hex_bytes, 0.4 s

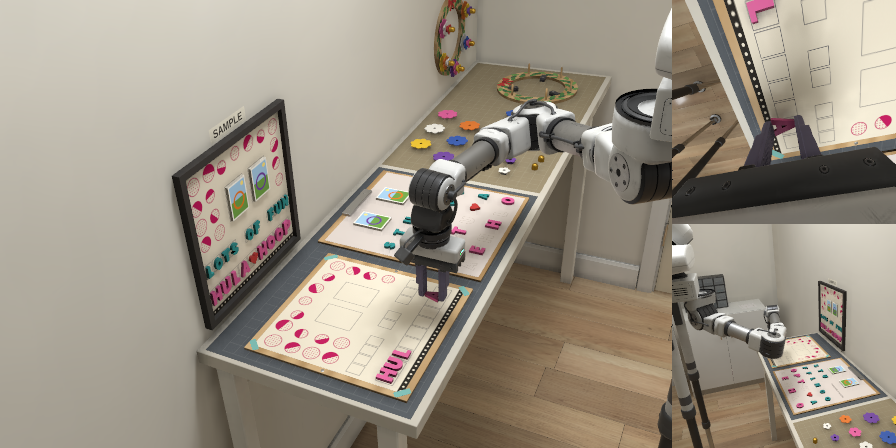R 118 881 1113, 0 100 1, -88 0 47, 29. Base. Camera 929, -4 54 84, 100 7 0

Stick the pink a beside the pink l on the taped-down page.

BD583E827800800800C96800800800
